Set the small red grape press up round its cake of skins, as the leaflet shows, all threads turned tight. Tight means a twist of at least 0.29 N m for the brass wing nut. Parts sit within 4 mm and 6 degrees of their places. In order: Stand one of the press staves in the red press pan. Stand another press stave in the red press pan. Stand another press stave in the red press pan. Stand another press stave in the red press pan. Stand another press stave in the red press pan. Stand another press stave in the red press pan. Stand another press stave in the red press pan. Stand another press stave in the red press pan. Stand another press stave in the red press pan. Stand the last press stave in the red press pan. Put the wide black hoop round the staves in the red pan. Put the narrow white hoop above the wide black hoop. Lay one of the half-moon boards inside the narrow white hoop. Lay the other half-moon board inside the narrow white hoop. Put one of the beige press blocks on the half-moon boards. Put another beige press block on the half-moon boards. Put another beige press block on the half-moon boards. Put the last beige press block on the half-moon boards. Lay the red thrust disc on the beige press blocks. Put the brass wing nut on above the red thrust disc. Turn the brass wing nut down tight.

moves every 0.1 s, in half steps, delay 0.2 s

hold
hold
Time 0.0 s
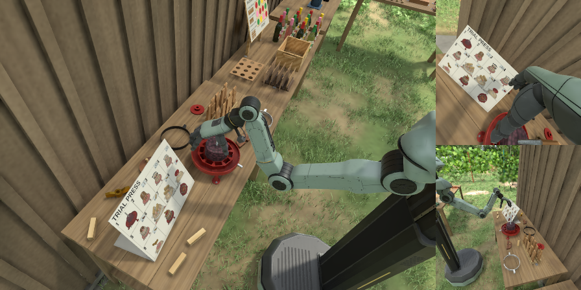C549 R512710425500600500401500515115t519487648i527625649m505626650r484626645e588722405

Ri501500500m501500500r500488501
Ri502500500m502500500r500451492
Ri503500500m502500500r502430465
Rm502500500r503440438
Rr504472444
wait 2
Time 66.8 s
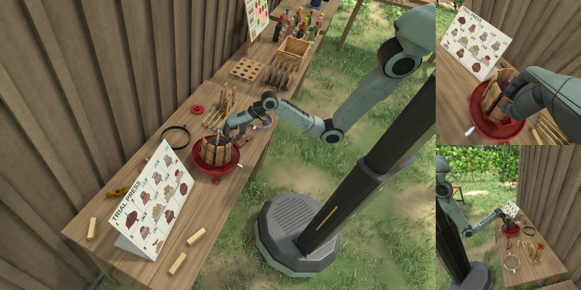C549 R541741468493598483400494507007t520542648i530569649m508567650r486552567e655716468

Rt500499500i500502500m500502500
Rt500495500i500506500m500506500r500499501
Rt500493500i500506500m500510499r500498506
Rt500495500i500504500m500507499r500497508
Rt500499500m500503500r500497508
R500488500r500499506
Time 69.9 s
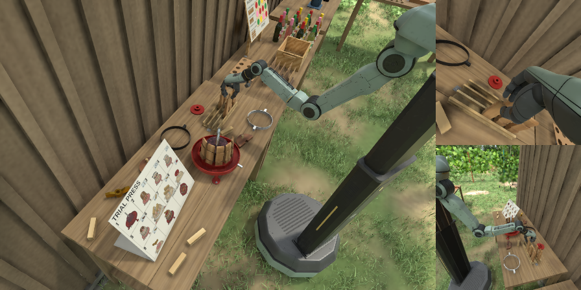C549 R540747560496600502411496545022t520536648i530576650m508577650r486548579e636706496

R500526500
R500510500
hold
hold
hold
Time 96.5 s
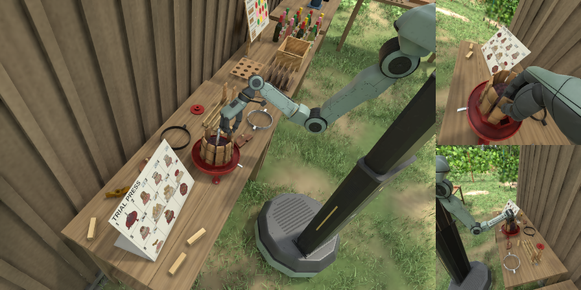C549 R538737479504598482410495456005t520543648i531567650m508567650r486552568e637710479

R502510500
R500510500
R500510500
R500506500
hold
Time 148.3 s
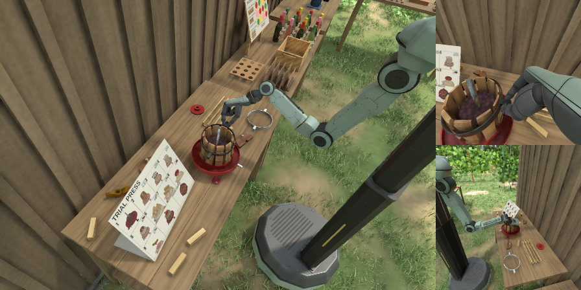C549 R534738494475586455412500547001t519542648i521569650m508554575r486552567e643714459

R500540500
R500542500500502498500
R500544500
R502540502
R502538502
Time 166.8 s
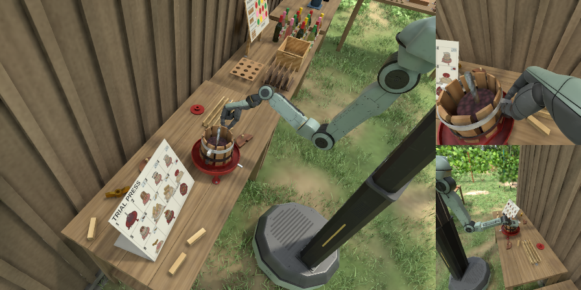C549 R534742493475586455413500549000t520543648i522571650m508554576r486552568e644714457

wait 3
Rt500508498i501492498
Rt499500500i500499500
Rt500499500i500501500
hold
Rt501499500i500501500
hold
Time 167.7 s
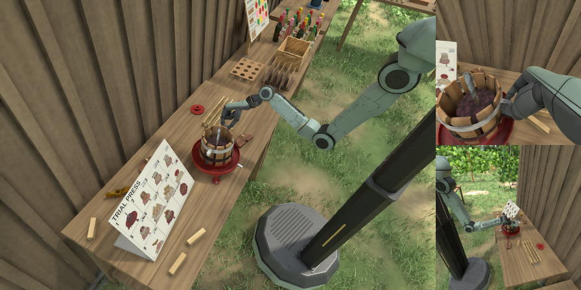C549 R534742493474586456414500550003t519541649i521572650m508554576r486552568e645715457

Rt500495500i499505500m500500501r500500501
Rt500493500i499506500m500500502r500498505
Ri499505500m500499508r500499506
Rt500497500i500501500m500499506r500499506
Rm500497506r500499506
Rm500498505r500498505
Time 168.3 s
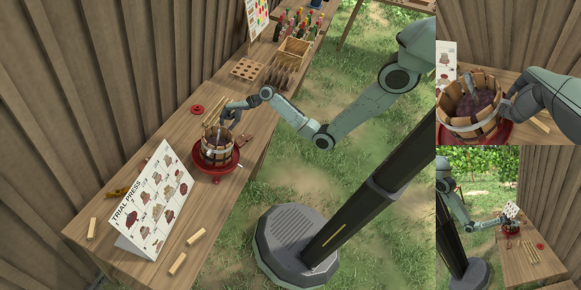C549 R534742493474586456414500550012t520535649i520579650m508553581r487551573e645715457

R500490500r500498504
R500470500m500500503
R502460502500498500500m500501502
R506464504502496498500
R511476511506488498500
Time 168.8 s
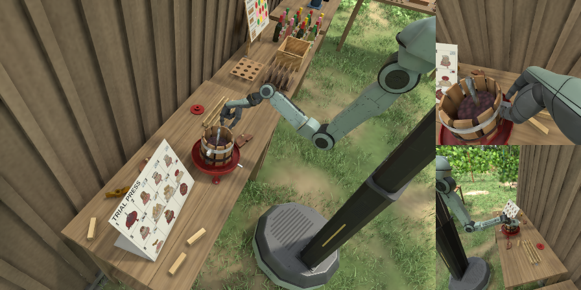C549 R534738493474586456414499550011t520534649i521578650m508550587r487548579e644715457

R519490517512478497500m500501501
R523500521516472495500m500501501
R527508524518468495500
R527512522518468497500
R527514520518468499500
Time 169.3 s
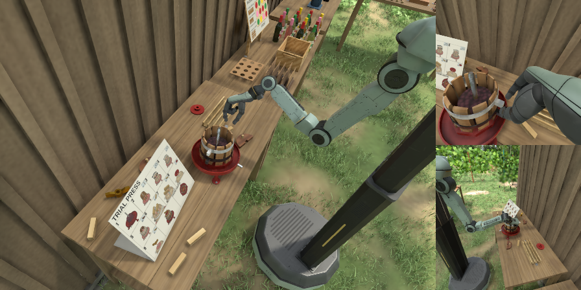C549 R539735497484591462406497534012t520534649i521578650m508552589r487548579e641713461

R527518518518468499500
R527520518518468499500
R525522517520468501500
R525524517520470503500
R527526516518470505500
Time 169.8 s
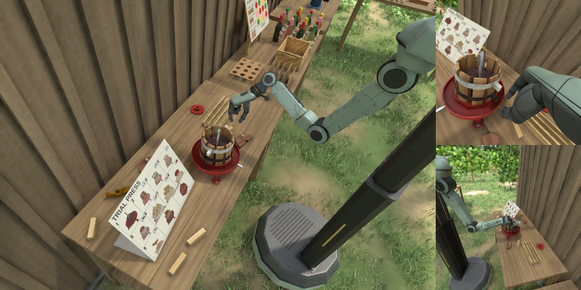C549 R547740503494597476400494502012t520534649i521578650m508552589r487548579e640712465

R527528514518468505500
R527530514518468505500
R527532514518468507500
R529536516518470509500
R529540516515470511500
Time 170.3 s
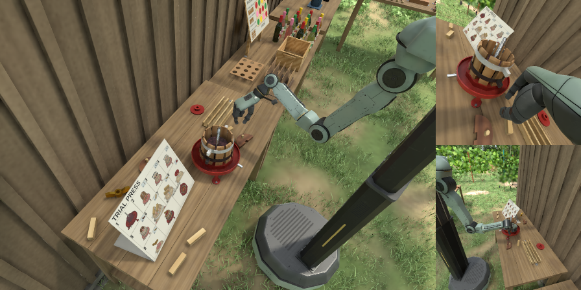C549 R555748508493599491405491471012t520534649i521578650m508552589r487548579e642712466

R527546514515470511500
R525554513513472511500
R521556511510478509500
R512550507508488504500
R506536502504494500500
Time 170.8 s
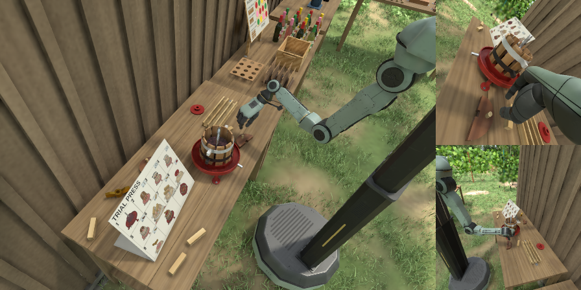C549 R562761513483599502418487444012t520534649i521578650m508552589r487548579e646713466

hold
hold
hold
R500500500
hold
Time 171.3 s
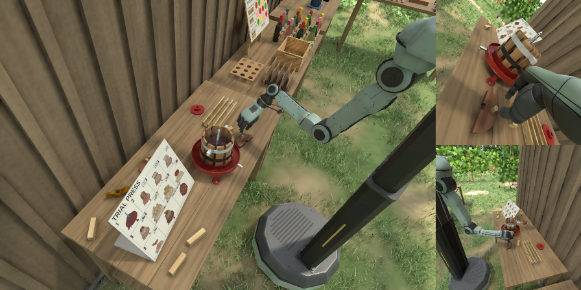C549 R563767514482598504421488440012t520534649i521578650m508552589r487548579e646713466

hold
R500518500t500499500i500501500
R500534500500500502500t500498500i500502500
R500540500
R500540500i499501500
R500536500
R500530500
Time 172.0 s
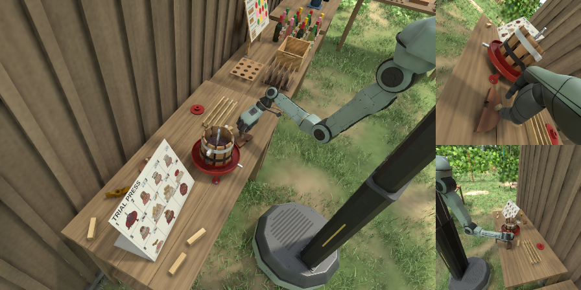C549 R563773514482598503421487440014t520533649i521579650m508552589r487548579e646713466

R500516500
R500504498
hold
hold
hold
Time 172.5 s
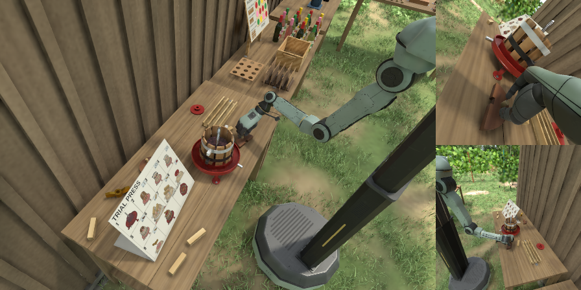C549 R563780514482598503421487440014t520532649i520580650m508552589r487548579e646713467

Rt500504500i501496500
Rt500506500i501494500
Ri501494500
Rt500505500i501494500
Rt500505500i501494500
Rt500505500i501494500
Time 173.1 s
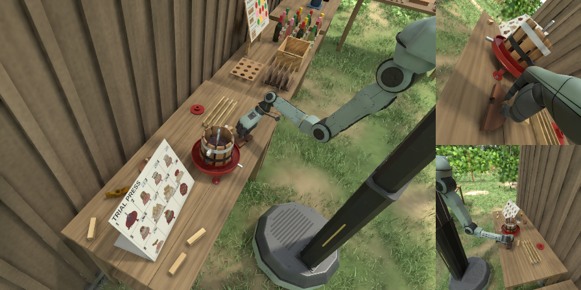C549 R563780514482598504421487440005t520538649i521573650m508552589r487548579e646713467

Rt500505500i500498500
Rt500503498i500495498
Rt500508497i501490496m500500497r500501498
Rt501513495i502485494m500500496r500500496
R500490500t501514495
R500470500i502487496m500500496r500500497
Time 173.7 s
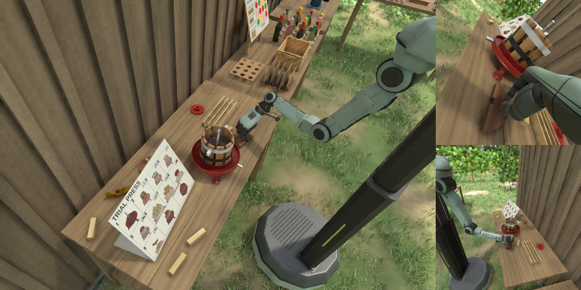C549 R563780514482598504421487440001t520541649i522569650m508552589r487548579e646713467

R500454500t502514496m500500496r500500497
R500446500m500500496r500500497
R496438500m500500496r500501497
R488428497500498500500m500500496r500501497
R480416495500496500500
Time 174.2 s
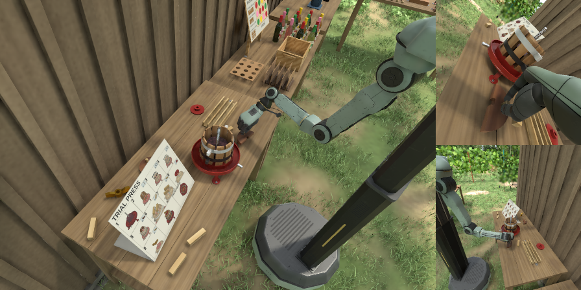C549 R563771514481598504421487440000t519541648i522568650m508552582r487549573e647713466

R474406491498494500500m500501497r500501497
R467404488498492500500
R459406488498492500500
R451410483498492500500m500501499r500502498
R445414481498492500500
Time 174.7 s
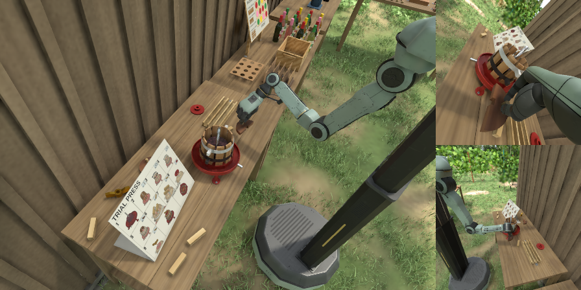C549 R556744511481598503424487437000t519541648i522568650m508553577r487550569e640710470

R435424474498492500500
R426438468500492502500
R418454463500492502500
R414466457500492500500
R413476451500492500500
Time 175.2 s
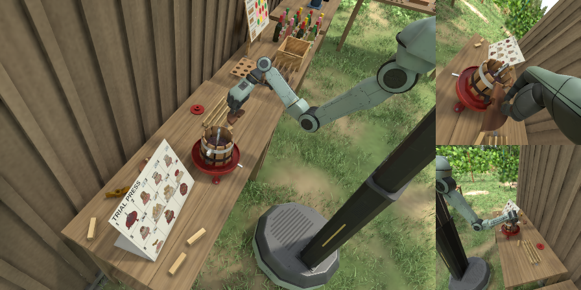C549 R540725505481598501428487432001t519541648i522568650m508554576r486552567e628705475

R415484445500492502500
R428492434500490502500
R444498425500488502500
R468504428500488502500
R493514440500490502500
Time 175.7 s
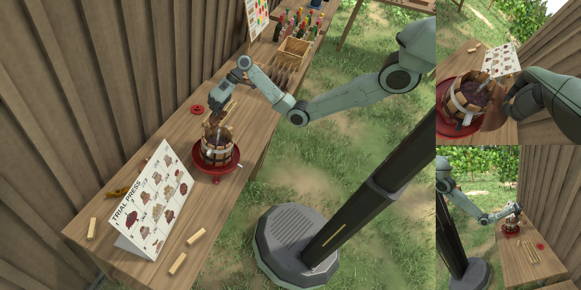C549 R517719490482598499435487425001t519541648i522568650m508554576r486552567e612697474

R506524458500494502500
R507530482
R502526496500498500500
hold
hold
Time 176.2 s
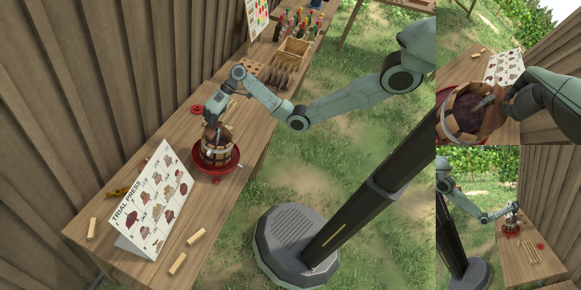C549 R514723475481598498440487421001t519541648i522568650m508554576r486552567e612699468

hold
hold
hold
hold
R504508498498502498500
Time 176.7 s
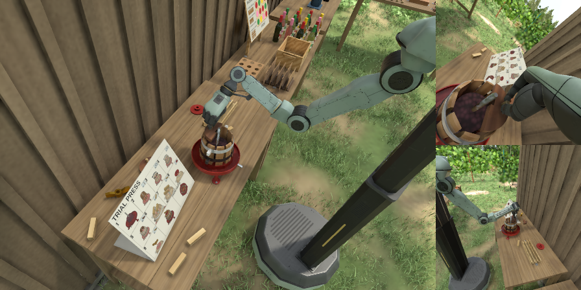C549 R514725475481598498441487420001t519541648i522568650m508554576r486552567e612699468

R508516494496504496500
R508524496
R504530498
R500534500
R500534500
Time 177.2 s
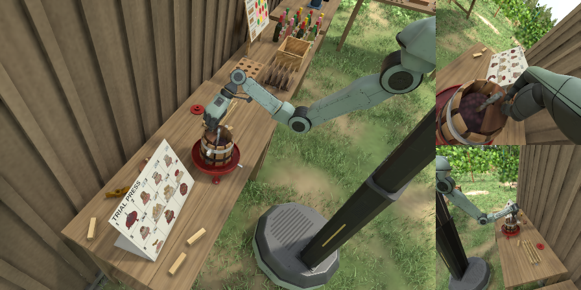C549 R515729475483599497439487422001t519541648i522568650m508554576r486552567e613700467

R500534500
R500534500
R500530500
R502528500
R502522500
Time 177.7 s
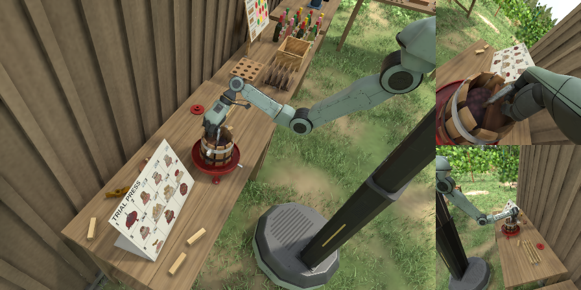C549 R515739475483599497439487422001t519541648i522568650m508554576r486552567e615701466

R500516500
hold
hold
hold
hold
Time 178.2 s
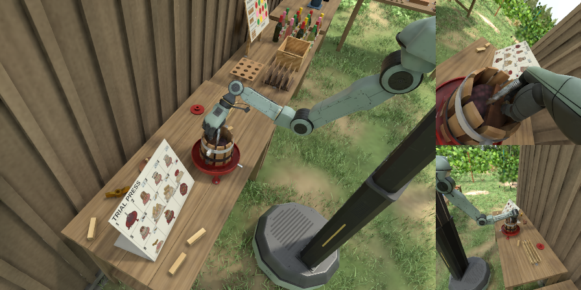C549 R515743475483598497439487422001t519541648i522568650m508554576r486552567e616702466

hold
R500500500t501507498i501493498
Rt500499500i500499500
Ri500501500
hold
Rt501500500i500501500
Rt500499500i500501500
Rt500495500i499505500m500500501r500500501
Rt500494500i499507499m500501504r500498505
Rt500497500i499505500m500498508r500496508
Rm500496507r500497508
R500490500t500501500m499499507r500499507
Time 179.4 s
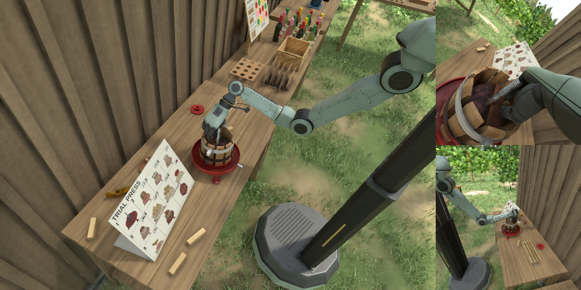C549 R515743475483598497439487422012t519535649i521576650m508554580r487550572e616702466

R500470500t500501500m499500506r500500505
R500454500
R500450500
R504454506
R509460521500504500500
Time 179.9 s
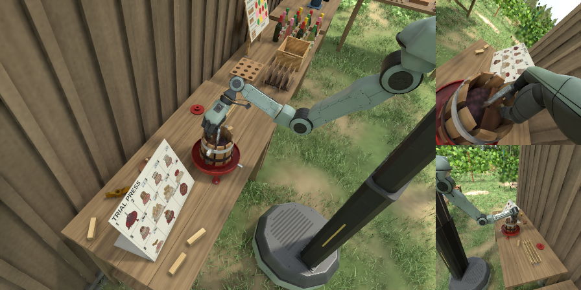C549 R515735475483598497439487422010t519536649i521577650m508552589r487549579e615701467

R520472541500510498500
R533484562502514498500
R544496577504516500500
R553508583504516498500
R558522581504518498500
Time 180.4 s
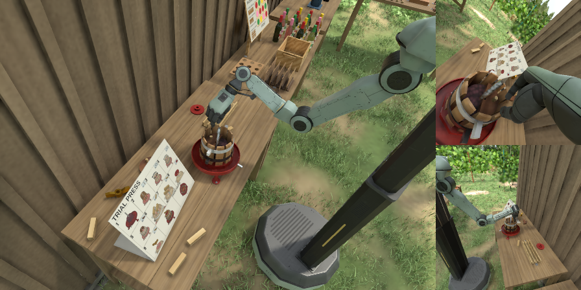C549 R521728486483599500433488427010t519536649i521577650m508552589r487549579e616701470

R558532577504520498500
R558542573506518496500
R558548569506518496500
R558550567504518498500
R558552565506518498500
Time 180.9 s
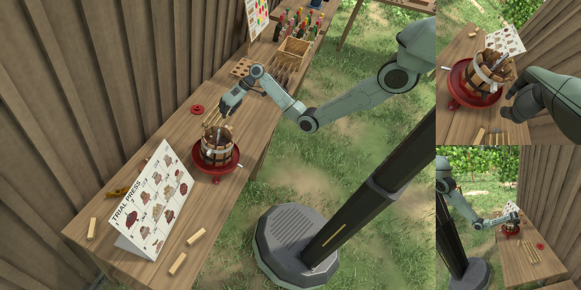C549 R536736508485599507421492439010t519536649i521577650m508552589r487549579e627705473

R558554565506518496500
R558554565504518496500
R558554565504518496500
R556554565506518496500
R556554565506518496500
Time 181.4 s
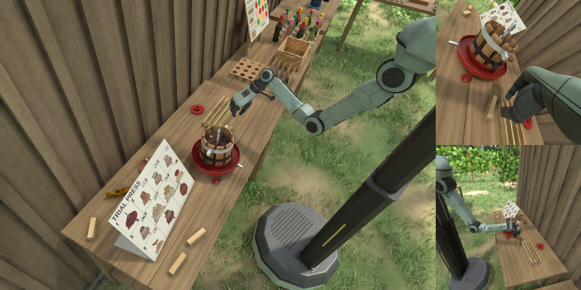C549 R553751528489599512411496454010t519536649i521577650m508552589r487549579e637709474

R558554565504518496500
R558554565504518496500
R558554565504518496500
R555552563506518496500
R551548559506516496500
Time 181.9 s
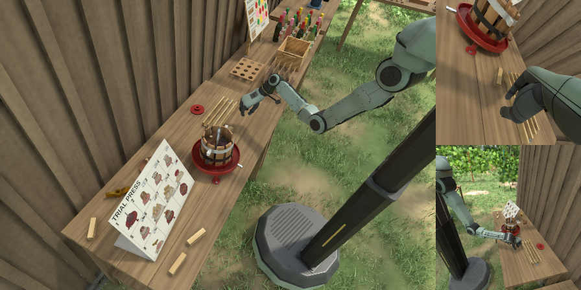C549 R571768549495598518404500472010t519536649i521577650m508552589r487549579e644709478

R543540549504514496500
R532530538502510498500
R519518523502506498500
R508506508
hold
